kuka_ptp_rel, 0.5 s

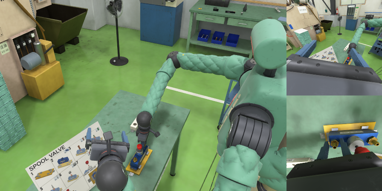R joints 76 23 -106 113 -111 76 -96, 571 63 79, 0 1 -100, -18 98 1, 35. L joints 3 46 41 131 -71 75 -37, 533 458 567, 59 -78 -19, -80 -54 -27, 110. Torso joints 827. Base. Camera 174 921 1169, 34 -72 -60, -90 -43 1

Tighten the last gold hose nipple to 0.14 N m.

R: PTP_REL {A1 2.71, A2 -0.79, A3 -2.94, A4 -0.12, A5 1.72, A6 -2.67, A7 -29.01}
